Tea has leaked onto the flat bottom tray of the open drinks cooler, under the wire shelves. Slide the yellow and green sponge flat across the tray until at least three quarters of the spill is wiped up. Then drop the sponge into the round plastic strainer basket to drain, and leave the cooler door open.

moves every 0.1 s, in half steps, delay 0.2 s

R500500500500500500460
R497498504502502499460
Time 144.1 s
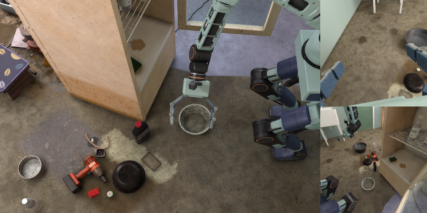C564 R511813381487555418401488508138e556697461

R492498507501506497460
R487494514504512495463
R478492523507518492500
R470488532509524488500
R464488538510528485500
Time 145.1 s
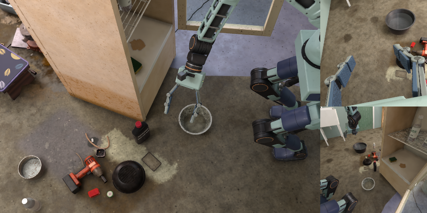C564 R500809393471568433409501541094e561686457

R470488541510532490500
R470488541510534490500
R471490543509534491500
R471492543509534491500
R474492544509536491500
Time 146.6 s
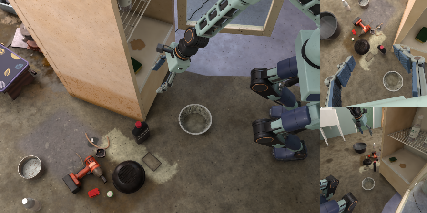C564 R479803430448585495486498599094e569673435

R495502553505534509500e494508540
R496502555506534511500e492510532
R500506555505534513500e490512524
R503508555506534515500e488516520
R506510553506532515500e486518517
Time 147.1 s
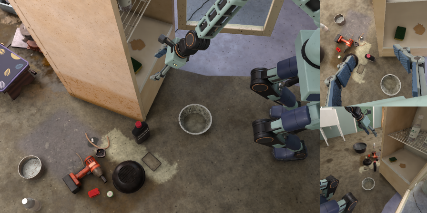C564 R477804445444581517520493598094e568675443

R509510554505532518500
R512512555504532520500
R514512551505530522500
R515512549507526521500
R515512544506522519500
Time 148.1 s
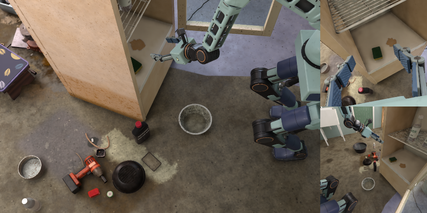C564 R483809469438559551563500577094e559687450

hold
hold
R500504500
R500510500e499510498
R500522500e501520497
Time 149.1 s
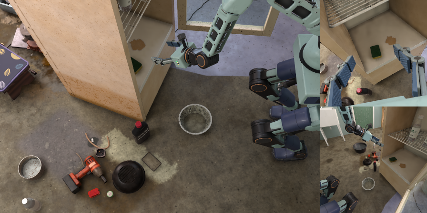C564 R483818470438559552564500577094e558694450

R500542500e500542500
R500540500e500540500
R500538500e500538500
R500536500e502536499
R500538500e500538500
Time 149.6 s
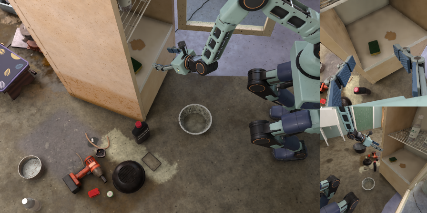C564 R483830470438559552564500577094e558707450

R500538500e500538500
R500540500e500540500
R500540500e500540500
R500538500e503538501
R500540500e501542502
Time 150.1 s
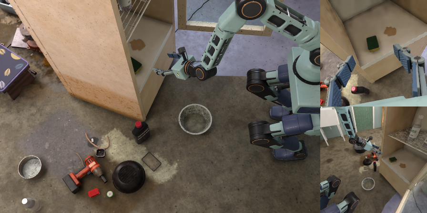C564 R483841470438559552564500577094e558717450

R500542500e500542500
R500542500e500542500
R499540498e500540500
R500538500e502538499
R500530500e506532499
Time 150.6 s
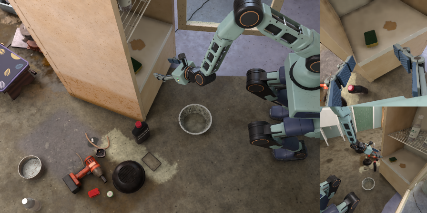C564 R483852470438559552564500577094e558729450

R500520500e506522499
R500508500
hold
hold
hold
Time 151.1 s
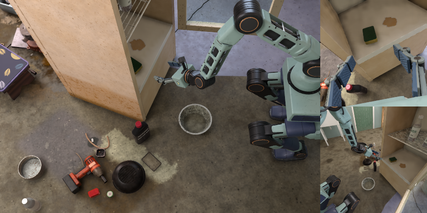C564 R483857470437559552564500577094e559736450

R500502500
R500502500500500500488
R496504505
R488508511
R477514520
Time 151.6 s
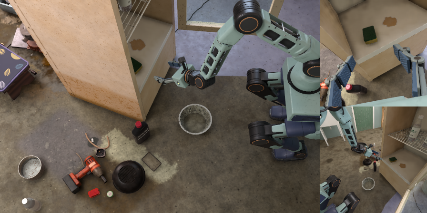C564 R483858470437559552564500577091e559736450

R465522528500498500500
R451532540501496502500
R440536549501496502500
R431542553501496502500
R426542552501496502500
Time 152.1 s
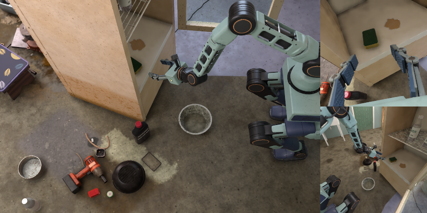C564 R473864477437558551563500578082e555742453

R426544547500496500500
R429540546500496500500
R438536536
R451526527
R466518516
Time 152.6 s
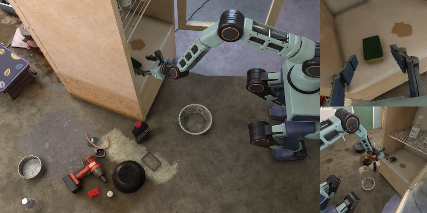C564 R454875491435558550561499579082e549760459

R478512510
R490504503
hold
R500500500
hold
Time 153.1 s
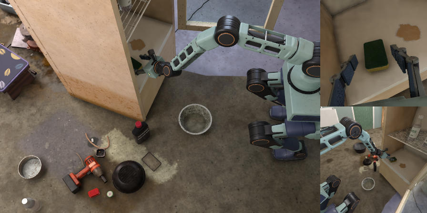C564 R447879494435558549560500580082e546769459

R500502500
R496506502
R491510505
R485518510
R480526513
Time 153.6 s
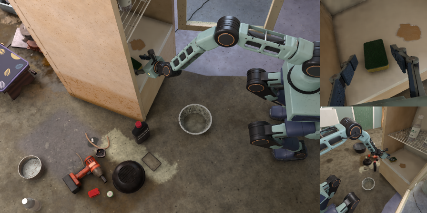C564 R446880495435558549560500580082e546769459

R478530514501498502500
R475530513501498502461
R482522512
R488514507
R496506505
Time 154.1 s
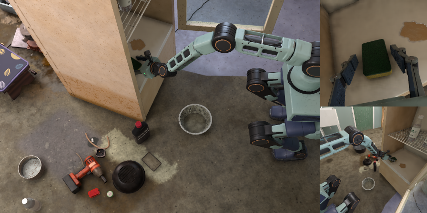C564 R441887498434557549560500580076e545779460

hold
R500504500
R500504500
hold
R502504508498502501500
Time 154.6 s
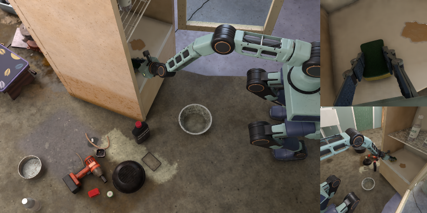C564 R440888499434557549560500580044e545782460

R501506518498504501500
R500506534499508498500
R501506547499512498500e500520500
R501506561499514498500
R502506563499514498500
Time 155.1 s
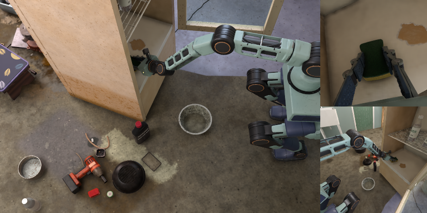C564 R439888504436557552563501577044e545784461

R508506564500514500500
R510504565500512500500
R516506567
R521506564501506497500
R525506562
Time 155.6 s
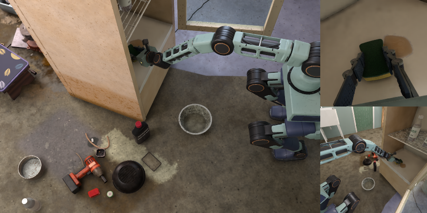C564 R440888520442558558572501570044e546791464

R528506560500502500500
R532506562
R530506559
R529506557
R529506553
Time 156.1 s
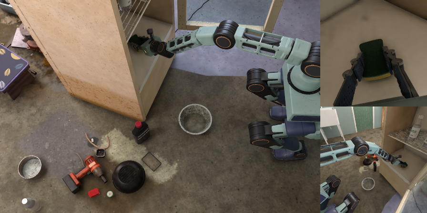C564 R446888536443557559573501569044e549791472

R522506540
R517506527
R510506515
hold
hold
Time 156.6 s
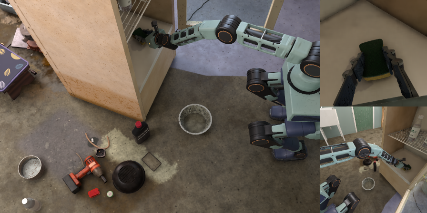C564 R451888547443557559573501569044e552791478

hold
R506498499
R510488492
R518474483
R524462473499500498500
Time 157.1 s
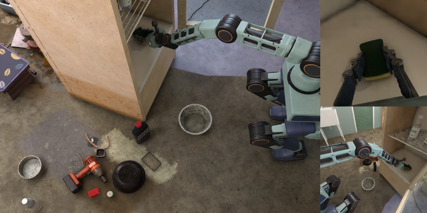C564 R452888546444557559573501569044e552790478

R534464461499498498500
R544478447498496496500
R554488432498494496500e512428498
R561494424498494496500
R563500420498494496500
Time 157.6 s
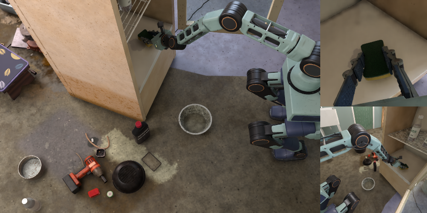C564 R461880535443559557571500570044e554772480

R565502419496494497500
R565508419495492496500
R564516417496492493500e515478510
R561528419496494493500e508496511
R558538423494494494500
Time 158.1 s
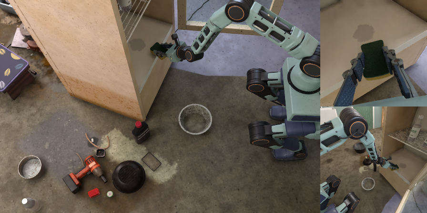C564 R479880513441562552566500575044e558758479

R555552422493494492500e499522510
R550560429493496492500e496542518
R547570431493496492500e490550510
R541574437493496492500
R539580438492496490500
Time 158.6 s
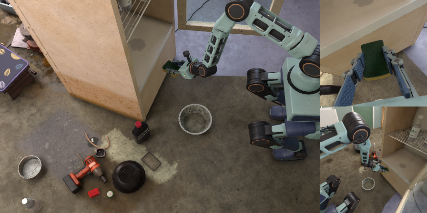C564 R494892493443568546562500578044e559762483

R539578442492496490500e489566504
R542578443493496492500e499576514
R543578445495496491500e495572503
R544576442493496492500
R544574442493496492500
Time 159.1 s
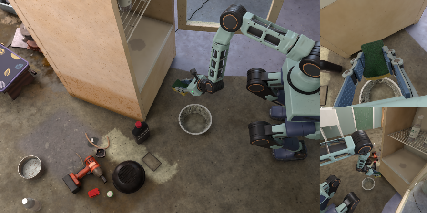C564 R505914476447575540559500580044e555779484

R548578442493498492500
R548574442496498493500e508584498
R551572443496498493500e514586501
R546566450494498494500e508566489
R539554454495496496500
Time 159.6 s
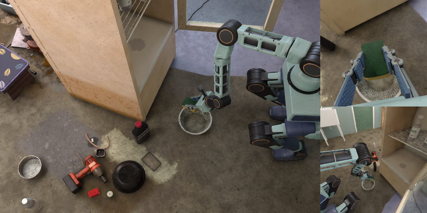C564 R518935460452580535557499582044e554800481

R533544464495498496500
R523530476
R513518486
R505508493
R502502499
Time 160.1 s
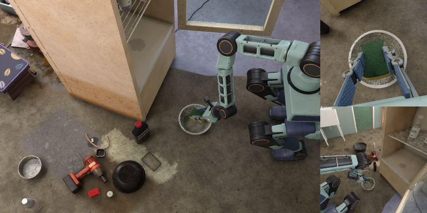C564 R527947451454583531556500583044e556814477

hold
hold
R498508501499500498500
R496518502
R494532506498500496500
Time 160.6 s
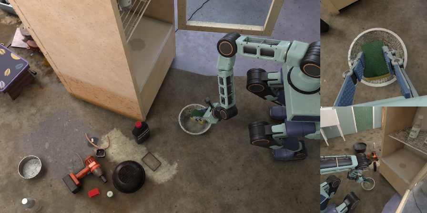C564 R527947450454583531556500583044e556815476

R490548508498498496500
R489558508498498496500
R490564508497500495500
R490560508495500496500
R490552508495500496500
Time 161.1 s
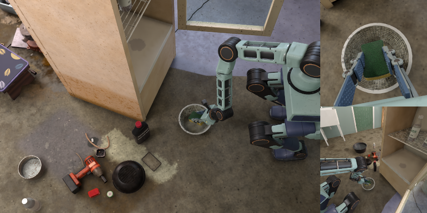C564 R525960452457585530556499583044e557822474

R493538504
R496522502
R500510500
R498502501
hold
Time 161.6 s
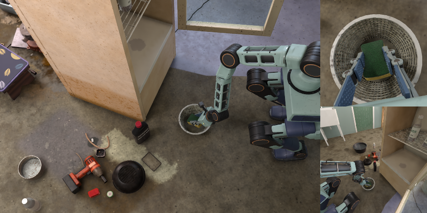C564 R523970453459587528556500583044e560830471

hold
R500500500499500498524
hold
hold
hold
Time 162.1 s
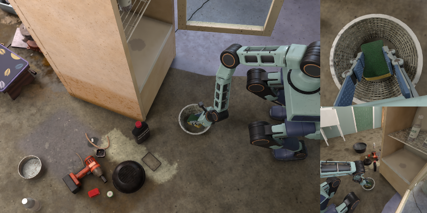C564 R523971453460587528556500583049e560830471

hold
hold
R500498500
R500490500
R503478501
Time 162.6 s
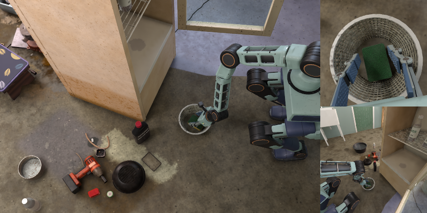C564 R523971453460587528556500583068e560830471

R504458498e487464514
R504440495501498502530e482448517
R505420497502498504500
R507408496503500505500
R507412496503502505500
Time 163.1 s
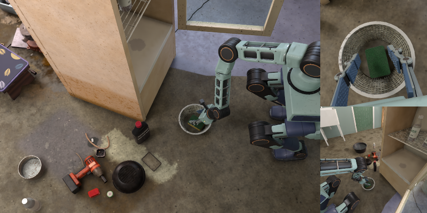C564 R524959453458587527555500583070e558823474

R505428497505502504500
R504450498504500503500
R504470498
R502488499501500502500
hold
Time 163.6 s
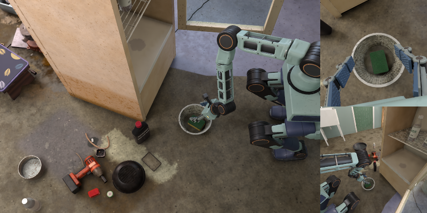C564 R525940452455584530555500583098e555808479

hold
R500500500
hold
hold
hold
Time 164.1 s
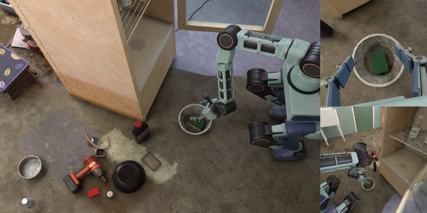C564 R525939452455584530555500583098e555807480

hold
hold
hold
hold
hold
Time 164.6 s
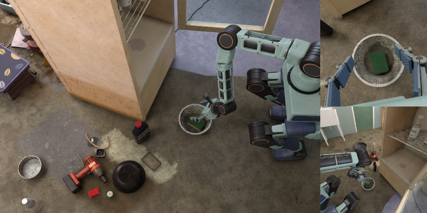C564 R525939452455584530555500583098e555807480

hold
hold
hold
hold
hold
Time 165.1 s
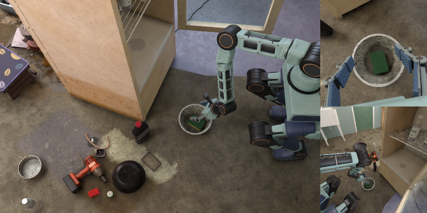C564 R525939452455584530555500583098e555807480

hold
hold
hold
hold
hold
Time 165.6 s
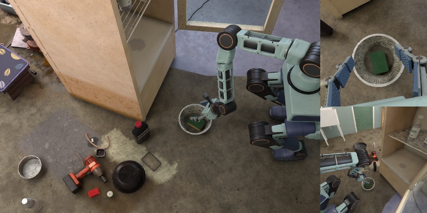C564 R525939452455584530555500583098e555807480

done
